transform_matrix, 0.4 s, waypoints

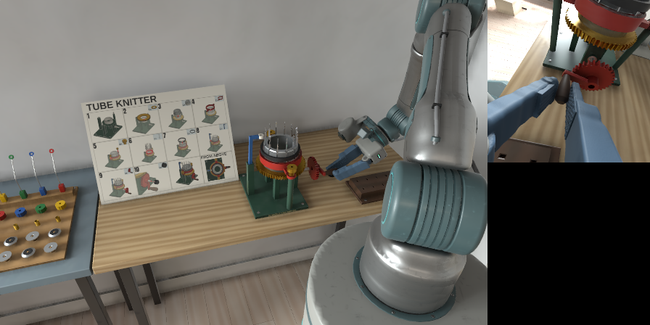R 471 42 70, -23 79 -57, 96 27 -2, 17. Base. Camera -370 258 727, 80 4 -60, 4 -100 -3
matrix: -0.139 0.963 -0.232 0.471 0.555 0.270 0.787 0.042 0.820 -0.020 -0.572 0.070; gripper: 0.017
base: 0.000 0.000 0.000

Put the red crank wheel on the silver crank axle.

matrix: -0.138 0.963 -0.231 0.462 0.554 0.268 0.788 0.071 0.821 -0.019 -0.570 0.070; gripper: 0.000
